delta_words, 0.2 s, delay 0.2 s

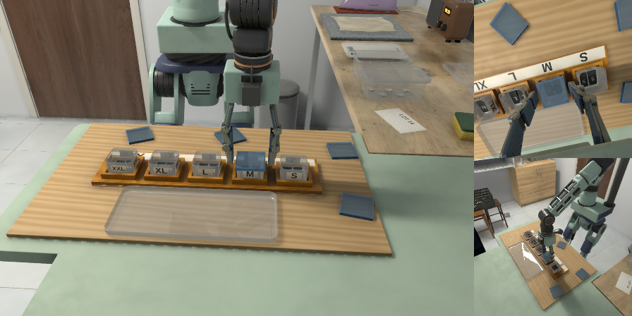R 28 420 636, 0 100 0, 100 0 -7, 69. Base. Camera 492, 0 56 83, 100 0 0

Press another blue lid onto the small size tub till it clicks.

R up 10 open 1 B500500500
